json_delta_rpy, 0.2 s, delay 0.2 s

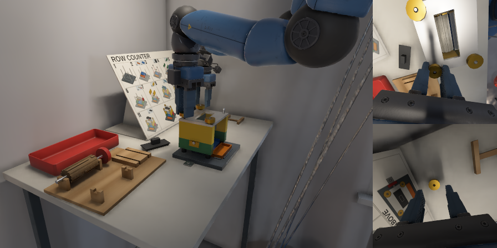R 534 -279 64, 1 0 -100, -99 16 -1, 43. L 430 66 134, 0 0 -100, -90 43 0, 25. Base. Camera 129 626 326, 44 -83 -34, -88 -47 2

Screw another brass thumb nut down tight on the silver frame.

{"left": {"position": {"x": -0.4, "y": 0.3, "z": -0.1}, "rotation": {"roll": -0.1, "pitch": 0.0, "yaw": -24.8}, "grip": 0.21}}
